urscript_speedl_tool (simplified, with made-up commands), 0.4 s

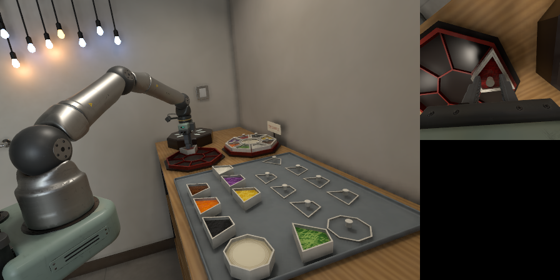R -148 333 1160, 1 100 0, 16 0 99, 34. Camera 1208, -3 26 96, 99 12 0

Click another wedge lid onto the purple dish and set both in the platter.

speedl(in_tool([-0.020, -0.011, -0.052, 0.00, 0.00, -0.02]), a=5)
rq_move(175)
